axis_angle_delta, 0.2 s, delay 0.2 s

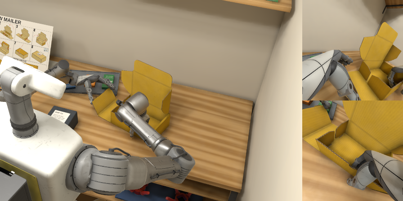R 615 -37 824, -34 9 -94, 94 -4 -34, 20, tips 16 33 134, 24 69 135, 7 70 135, -11 73 132. L 730 198 873, -15 -82 -55, -96 26 -12, 104, tips 7 21 129, 25 -113 135, 10 -114 135, -2 -113 130. Base. Camera -461 -586 2111, 68 30 -67, 45 -89 6

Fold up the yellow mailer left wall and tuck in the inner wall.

right position: -0.2 -0.1 -2.2; rotation: 0.24 0.96 0.12 2.2; gripper: 3.8; thumb: 0.0 0.0 0.0; index: 0.4 1.9 0.3; middle: 0.1 1.7 0.6; ring: 0.0 0.0 0.2
left position: 1.2 -7.3 -2.2; rotation: 0.16 0.98 0.15 15.8; gripper: 10.0; thumb: 0.3 -1.7 0.5; index: 0.0 -0.1 0.0; middle: -0.3 0.1 0.0; ring: -1.1 0.1 0.2
base: 0.0 0.0 -0.1
